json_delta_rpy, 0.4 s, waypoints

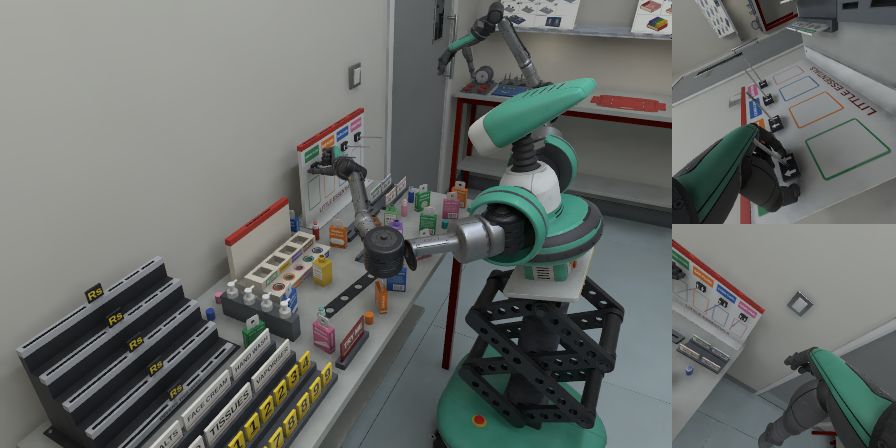R 443 -399 1237, 0 0 -100, 100 0 0, 96, tips 15 -12 123, 21 106 124, 4 106 125, -13 107 122, -28 104 102. L 713 87 1024, 96 5 -27, -7 100 -3, 28, tips 15 -17 124, 15 -76 125, 7 -43 70, -10 -41 61, -22 -39 54. Base. Camera -128 1293 1675, 47 -73 -51, -85 -52 -3

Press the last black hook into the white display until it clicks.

{"right": {"position": {"x": 0.3, "y": -0.2, "z": -0.2}}, "left": {"position": {"x": -9.6, "y": -4.8, "z": 0.2}, "rotation": {"roll": 0.1, "pitch": 1.6, "yaw": 0.0}, "grip": 0.30, "thumb": {"thumb_x": -0.2, "thumb_y": 0.5, "thumb_z": 0.0}, "index": {"index_x": -0.2, "index_y": -0.4, "index_z": -0.3}, "middle": {"middle_x": -1.0, "middle_y": -0.3, "middle_z": 4.2}, "ring": {"ring_x": 0.0, "ring_y": 0.3, "ring_z": 3.5}, "little": {"little_x": 0.2, "little_y": 0.3, "little_z": 3.8}}, "base": {"forward": -0.2, "left": 0.0, "turn_left": 0.0}}
